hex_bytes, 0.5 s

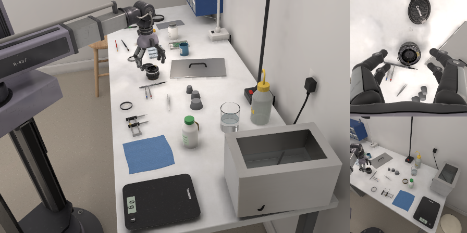R -169 777 1390, 0 100 0, 85 0 52, 90, tips 18 -53 147, 18 53 147, -18 53 147, -18 -53 147. Camera 854, -5 62 78, 100 7 0

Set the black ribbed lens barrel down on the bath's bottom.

8018029D480080080049C800800800800800800800800800800800800
